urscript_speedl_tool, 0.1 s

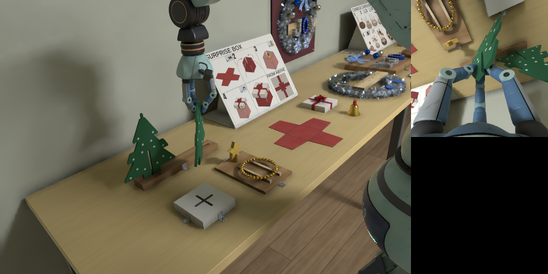R -53 324 806, -3 100 0, -99 -3 13, 1, tips 0 -12 147, 5 5 146, -6 5 145. Base. Camera 1309, -5 46 89, 100 10 0

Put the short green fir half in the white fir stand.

speedl(in_tool([0.097, 0.004, 0.003, 0.03, -0.05, -0.69]), a=5)
rq_move(240)
set_thumb([0.000, 0.000, 0.000])
set_index([0.000, 0.000, 0.000])
set_middle([0.000, 0.000, 0.000])
set_base([0.000, 0.000, 0.00])
